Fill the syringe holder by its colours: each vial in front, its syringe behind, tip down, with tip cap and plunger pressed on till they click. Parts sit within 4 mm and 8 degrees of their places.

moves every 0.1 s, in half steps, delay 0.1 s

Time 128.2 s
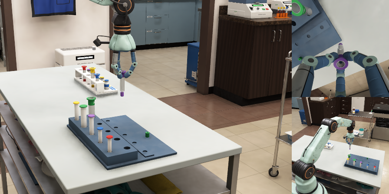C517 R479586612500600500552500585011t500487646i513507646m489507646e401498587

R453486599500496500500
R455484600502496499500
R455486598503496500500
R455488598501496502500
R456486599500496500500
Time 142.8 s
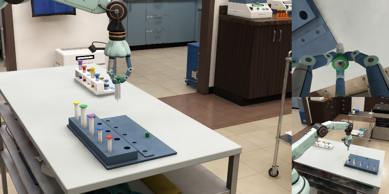C517 R476592613499600500547500588016t500484645i514508645m486508645e391513610

B500493500
B500488500
B500484500
B500479500
B499475500
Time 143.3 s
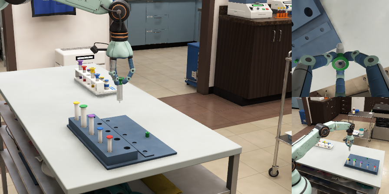C517 R478592608500600500547500588016t500484645i514508645m486508645e393513605

B499472500
B500469500
B500467500
B499465499
B499464499
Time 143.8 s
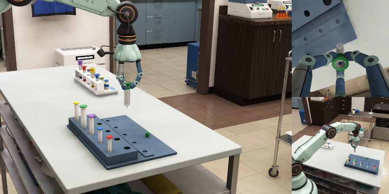C517 R486592593500600500547500588016t500484645i514508645m486508645e400513591

B500464500
B500464500
B499464500
B499466500
B500468500
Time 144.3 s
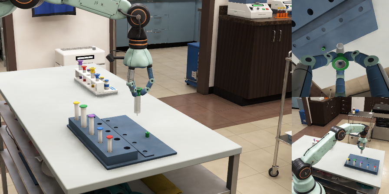C517 R496592575499600500547500588016t500484645i514508645m486508645e410513574

B500470500
B500473500
B499477500
B499482500
B500485500
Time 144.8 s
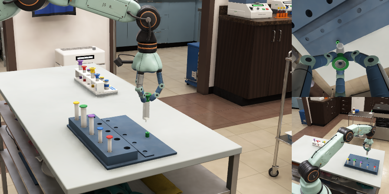C517 R503592562499600500547500588016t500484645i514508645m486508645e417513560

B500490500
B500495500
hold
hold
hold
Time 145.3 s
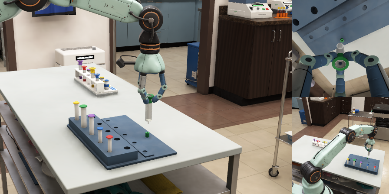C517 R504592559500600500547500588016t500484645i514508645m486508645e419513555

hold
hold
R498500507
R494500512
hold
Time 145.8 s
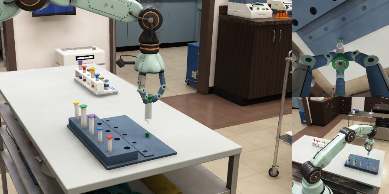C517 R504592560500600500547500588016t500484645i514508645m486508645e419513556

hold
R500500500
hold
R500502503
R501518502
R502534499
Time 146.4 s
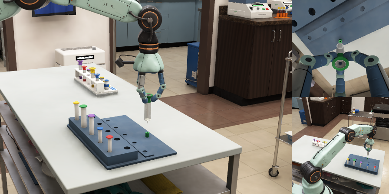C517 R503592560500600500547500588016t500484645i514508645m486508645e419512556

R502538499
R503530500
R500522500i486490492m515492492
R500518500
hold
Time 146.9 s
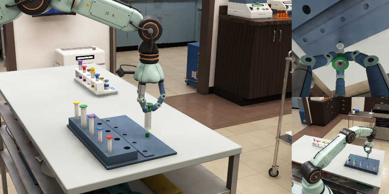C517 R504601560499600500547500588016t500484645i514508645m486508645e420516556

hold
hold
Ri484491491m514491492
R500502500t500516492i480489488m518489489
R500512500t500525484i470483476m528483478
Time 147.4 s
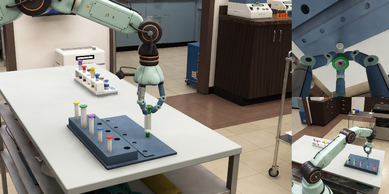C517 R504602560500600500547500588016t500484645i514508645m487508645e421516556

R500522500t500528481i467481472m532481473
R498530501
R498536501
R500536500t500526483m532481472
Rm532481473
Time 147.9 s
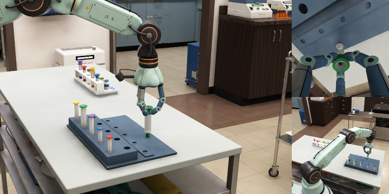C517 R504603561501600500547500588014t500486644i513508644m487508644e421517556

hold
hold
R500512500t500521488i472483479m528483480
R500492500t500518490i476485483m524485484
R502472499t500516491i478487485m522487486
R502450499t500515492i480488487m520488487
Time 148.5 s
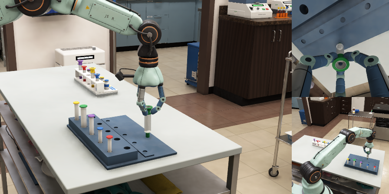C517 R504603560500600500547500588015t500485644i513508644m486508644e421516556

R500448500t500514493i482489489m519489488
R498462501t500514493i483490489m518490489
R500480500t500513493i483490490m518491490
R500494500i484491490m517491490
Rt500513494i484491491m516491491
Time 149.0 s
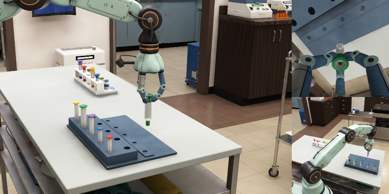C517 R504592560500600500547500588015t500484645i513508645m486508644e419512556

Ri485491491
R500500503
R491490519m516492491
R481480541
R470476567
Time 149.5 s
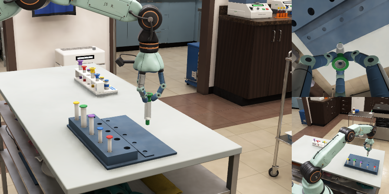C517 R503591562499600500547500588016t500484645i514508645m486508645e418511557

R460480584
R459482592501498502500
R457482594501496502500
R455484595500494500500
R455484595500494500500
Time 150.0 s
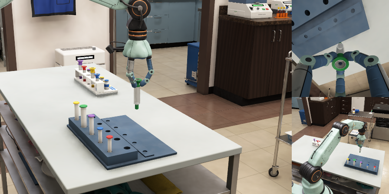C517 R493586585499600500545500589016t500484645i514508645m486508645e411501568

R457484596501494502500
R458486595
R457488596501496502500
R455486595
R457486596502496499500
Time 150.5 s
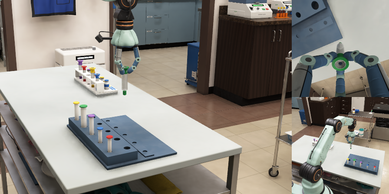C517 R481582611499600500541500591016t500484645i514508645m486508645e404496579

R458488595502496499500
R457488594501496502500i486492492m515491492
R455488598
R455488595501498502500
R455488595502496499500
